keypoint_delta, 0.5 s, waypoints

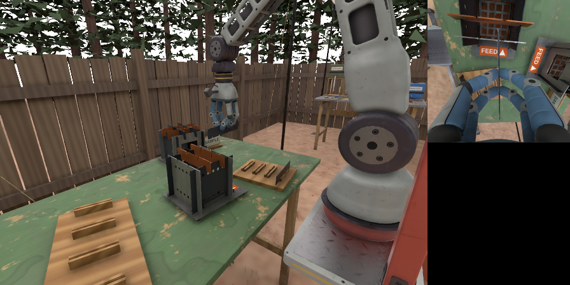R 34 188 747, 1 100 0, -75 0 66, 0, tips 19 -5 145, 18 6 146, -18 6 146, -18 -5 145. Camera 414, -1 32 95, 100 2 0

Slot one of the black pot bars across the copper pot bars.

R413493424496500497499500500t500525483i500465474m500465475r500534475
